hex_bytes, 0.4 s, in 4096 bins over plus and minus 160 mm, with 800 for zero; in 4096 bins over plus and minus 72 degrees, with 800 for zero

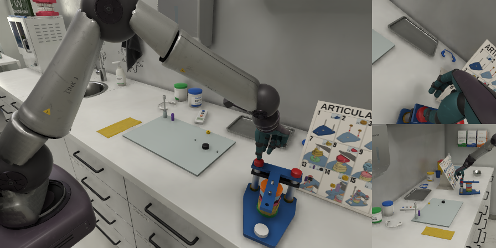R 234 403 559, -1 100 -1, 68 1 73, 30, tips 16 25 125, 23 69 125, 6 69 125, -10 40 66, -21 39 60. Base. Camera 549, 0 48 88, 100 1 0

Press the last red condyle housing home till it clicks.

9AF8895F57FF80085487F7FE7977F780084C800801842800800800800800800800800800800
